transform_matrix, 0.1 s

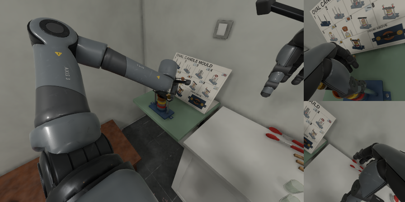R 501 67 394, 0 0 -100, 100 0 0, 96, tips 17 -13 122, 29 106 124, 6 107 125, -18 107 121. L 535 404 150, 1 0 -100, -87 -50 -1, 33, tips 23 -24 124, 26 -73 124, 6 -73 125, -13 -40 67. Camera 105 65 542, 49 60 -63, 77 -64 0
right matrix: 0.000 1.000 -0.001 0.501 1.000 0.000 0.001 0.067 0.001 -0.001 -1.000 0.394; gripper: 0.096; thumb: 0.017 -0.013 0.122; index: 0.029 0.106 0.124; middle: 0.006 0.107 0.125; ring: -0.018 0.107 0.121
left matrix: 0.501 -0.865 0.006 0.535 -0.865 -0.501 -0.001 0.404 0.004 -0.005 -1.000 0.150; gripper: 0.033; thumb: 0.023 -0.024 0.124; index: 0.026 -0.073 0.124; middle: 0.006 -0.073 0.125; ring: -0.013 -0.040 0.067

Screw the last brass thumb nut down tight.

right matrix: -0.001 1.000 -0.001 0.501 1.000 0.001 0.000 0.069 0.000 -0.001 -1.000 0.394
left matrix: 0.504 -0.864 0.000 0.527 -0.864 -0.504 0.002 0.422 -0.002 -0.001 -1.000 0.148; gripper: 0.038; thumb: 0.018 -0.018 0.124; index: 0.026 -0.073 0.125
